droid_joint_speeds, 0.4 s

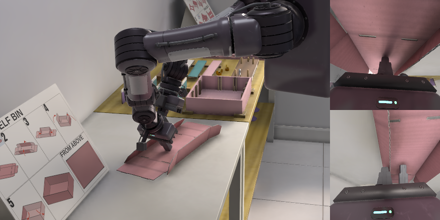R joints 82 29 -111 82 -39 8 54, 538 -24 51, 9 47 -88, -99 1 -10, 0. L joints 83 28 -125 87 -20 14 61, 481 7 17, 0 -59 -81, 100 -1 1, 0. Torso joints 751. Base. Camera -357 1352 750, 50 -79 -36, -85 -52 -4

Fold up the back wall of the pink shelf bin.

[-0.14, 0.00, -0.03, 0.01, 0.10, -0.10, -0.05, 0.99, 0.00, -0.01, 0.00, -0.01, 0.00, 0.01, 0.00, 0.99, 0.000, 0.000, 0.000, 0.000]
